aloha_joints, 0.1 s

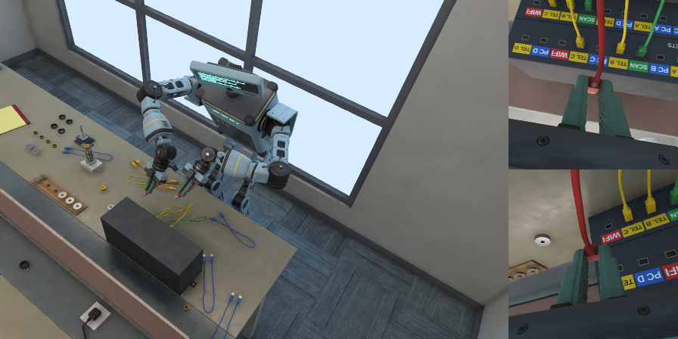R joints 139 11 -123 85 79 -60 91, 646 -72 164, 51 -10 -86, 20 98 1, 13. L joints 122 36 -88 111 49 -73 71, 613 104 251, 73 -14 -67, 18 98 -1, 13. Torso joints 380. Base. Camera 1410 833 1568, -62 -31 -72, -56 82 12
[2.125, 0.626, -1.542, 1.943, 0.849, -1.276, 1.245, 0.12, 2.426, 0.197, -2.140, 1.488, 1.386, -1.054, 1.581, 0.12, 0.380, 0.000, 0.000, 0.000]

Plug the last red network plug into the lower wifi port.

[2.057, 0.630, -1.567, 1.933, 0.766, -1.304, 1.323, 0.00, 2.390, 0.182, -2.179, 1.469, 1.210, -0.967, 1.602, 0.00, 0.380, 0.000, 0.000, 0.000]
